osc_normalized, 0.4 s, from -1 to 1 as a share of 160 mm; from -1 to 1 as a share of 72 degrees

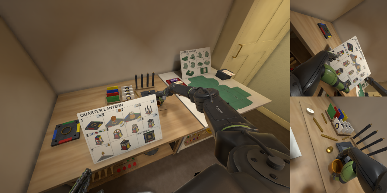R 617 -418 40, 1 0 -100, 90 43 1, 43, tips 15 17 124, 24 75 126, 6 75 125, -10 40 64, -21 39 58. L 273 98 151, 42 -90 8, -88 -39 26, 96, tips 15 12 123, 21 -106 124, 4 -106 125, -13 -107 122, -28 -104 102. Base. Camera 96 -40 680, 67 -34 -67, -45 -89 0

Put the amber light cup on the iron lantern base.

[0.004, -0.001, 0.267, 0.000, 0.000, 0.000, 0.43, 0.001, 0.011, -0.007, -0.002, -0.017, -0.005, 0.000, -0.016, -0.002, 0.001, 0.000, -0.025, 0.002, 0.004, -0.015, 0.000, 0.000, 0.000, 0.000, 0.000, 0.000, -1.00, 0.000, 0.000, 0.000, 0.000, 0.000, 0.000, 0.000, 0.000, 0.000, 0.000, 0.000, 0.000, 0.000, 0.000, 0.000, 0.000, 0.000, 0.000]
